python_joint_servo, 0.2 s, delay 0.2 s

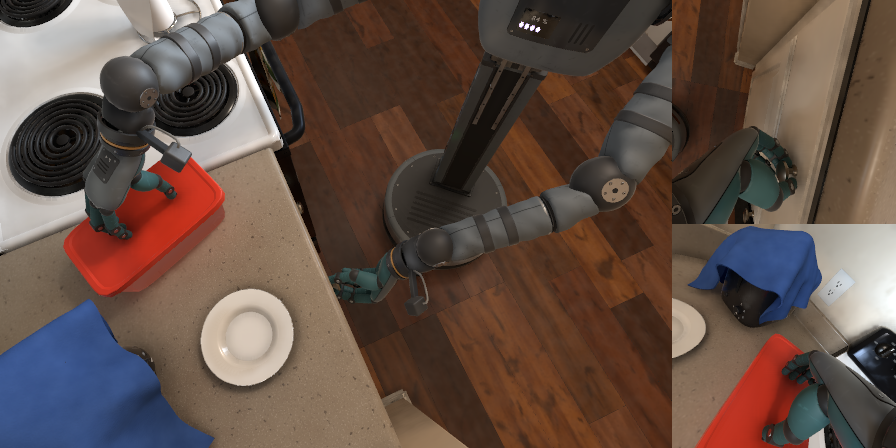R joints 60 55 -27 59 47 -74 12, 553 -498 274, 2 0 -100, 91 -41 2, 75, tips 15 2 125, 21 92 126, 4 92 125, -12 93 122, -27 93 108. L joints 53 -5 -82 48 55 -30 148, 524 -199 79, 26 -94 -23, -30 -30 90, 17, tips 16 -31 123, 21 -60 124, 4 -66 125, -12 -59 122, -28 -61 109. Torso joints 749. Camera 642 -108 845, -29 -17 -94, -37 93 -5
right.servo_j([1.054, 0.957, -0.474, 1.034, 0.813, -1.287, 0.209])
right.gripper.move(0.075)
right.move_thumb(0.015, 0.002, 0.125)
right.move_index(0.021, 0.092, 0.126)
right.move_middle(0.004, 0.092, 0.125)
right.move_ring(-0.012, 0.093, 0.122)
right.move_little(-0.027, 0.093, 0.108)
left.servo_j([0.927, -0.087, -1.431, 0.841, 0.955, -0.529, 2.589])
left.gripper.move(0.017)
left.move_thumb(0.016, -0.031, 0.123)
left.move_index(0.021, -0.060, 0.124)
left.move_middle(0.004, -0.066, 0.125)
left.move_ring(-0.012, -0.059, 0.122)
left.move_little(-0.028, -0.061, 0.109)
torso.move(0.749)

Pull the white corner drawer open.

right.servo_j([1.002, 0.980, -0.466, 1.116, 0.814, -1.295, 0.264])
right.gripper.move(0.074)
right.move_thumb(0.014, 0.003, 0.125)
right.move_little(-0.027, 0.094, 0.108)
left.servo_j([0.856, 0.078, -1.400, 1.132, 0.762, -0.603, 2.755])
left.gripper.move(0.002)
left.move_thumb(0.019, -0.067, 0.105)
left.move_index(0.020, -0.041, 0.116)
left.move_middle(0.004, -0.052, 0.119)
left.move_ring(-0.012, -0.060, 0.122)
